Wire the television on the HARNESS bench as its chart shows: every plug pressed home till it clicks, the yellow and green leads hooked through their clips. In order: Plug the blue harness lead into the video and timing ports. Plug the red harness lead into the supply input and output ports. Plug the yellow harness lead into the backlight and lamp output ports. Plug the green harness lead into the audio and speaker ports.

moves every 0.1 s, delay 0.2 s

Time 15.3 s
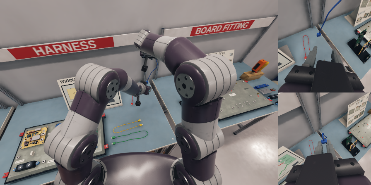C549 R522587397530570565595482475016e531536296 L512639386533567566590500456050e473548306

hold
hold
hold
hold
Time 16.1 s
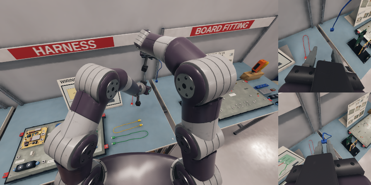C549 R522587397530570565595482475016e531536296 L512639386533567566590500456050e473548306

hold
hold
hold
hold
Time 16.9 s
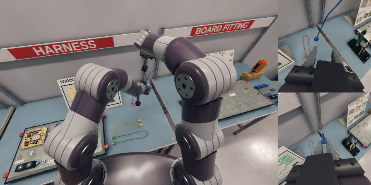C549 R522587397530570565595482475016e531536296 L512639386533567566590500456050e473548306

hold
hold
hold
hold
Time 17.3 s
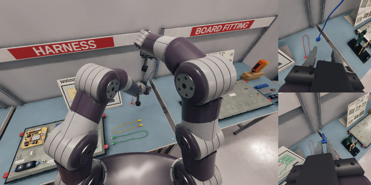C549 R522587397530570565595482475016e531536296 L512639386533567566590500456050e473548306

hold
hold
hold
hold
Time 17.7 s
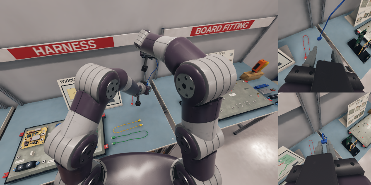C549 R522587397530570565595482475016e531536296 L512639386533567566590500456050e473548306

hold
hold
hold
hold
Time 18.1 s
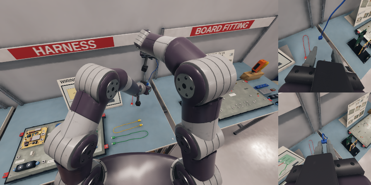C549 R522587397530570565595482475016e531536296 L512639386533567566590500456050e473548306

hold
hold
hold
hold
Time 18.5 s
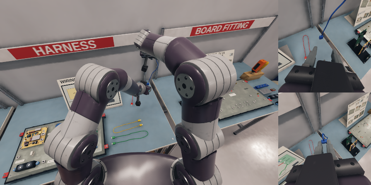C549 R522587397530570565595482475016e531536296 L512639386533567566590500456050e473548306

hold
hold
L501499500502499499500
L503498502505497498500
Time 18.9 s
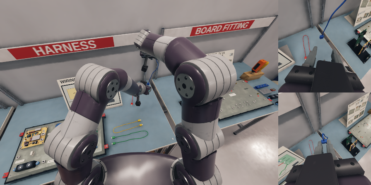C549 R522587397530570565595482475016e531536296 L512639386533567566590500456050e473548306

L504498505509493496500
L504498508512489496500
L505499510513484497500
L504499511512479499504
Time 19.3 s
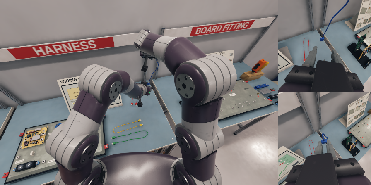C549 R522587397530570565595482475016e531536296 L513639388530560574593500462050e474549306

L503500510508477501500
L503501508502478502500
L504502506497480503500
L504502504493482503500
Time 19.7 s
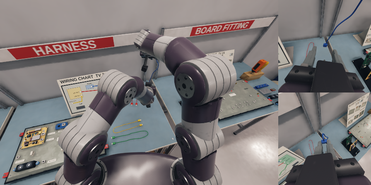C549 R522587397530570565595482475016e531536296 L515639393507549587600503491054e484555308

L505503503489485502500
L505503502486488501503
L505503501486491500500
L504502501487494500500
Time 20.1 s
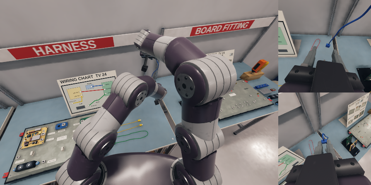C549 R522587397530570565595482475016e531536296 L516640395484559579599508515056e492559309

L502502501490497500500
L500502501493499499500
L499503501
L498502501
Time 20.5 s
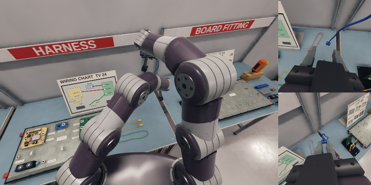C549 R522587397530570565595482475016e531536296 L518642396477571567597511521057e494562312

L498502501
L499501501
L499501500
L499500500
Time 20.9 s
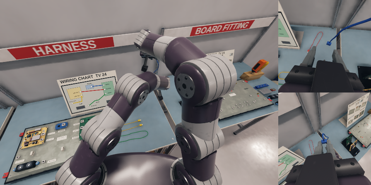C549 R522587397530570565595482475016e531536296 L518643397478572565597511521057e493563313

hold
hold
hold
hold
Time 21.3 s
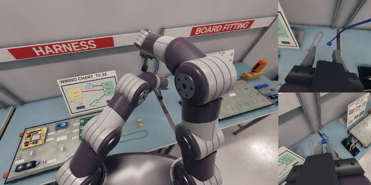C549 R522587397530570565595482475016e531536296 L518643397478572566597511521057e493564314

L499499499
L498499499
hold
hold
hold
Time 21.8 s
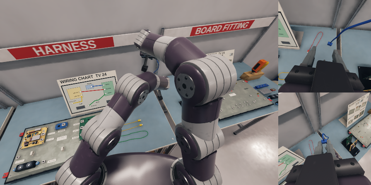C549 R522587397530570565595482475016e531536296 L517643397478572566597511521057e493564314

L500499500500502500497
L501500502500505500500
L503502504500509500500
L504504506499512500500
L503508509499512500500
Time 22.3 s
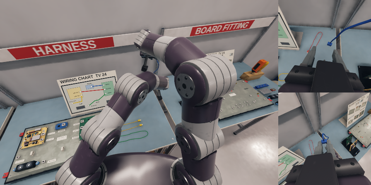C549 R522587397530570565595482475016e531536296 L518643398480572566598511517057e493564314

L502511512500511500500
L501512513
L499511511
L498509508
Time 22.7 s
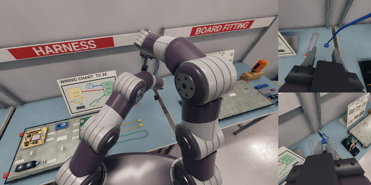C549 R522587397530570565595482475016e531536296 L519647402491573568599512501054e491565317

L499505505500501500497
L500501502500501500497
hold
hold
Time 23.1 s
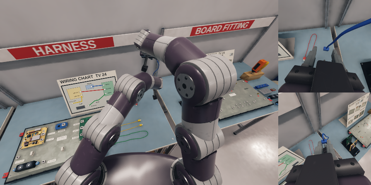C549 R522587397530570565595482475016e531536296 L519651406492573568599512499051e491569320

L499499498500500499489
hold
hold
hold
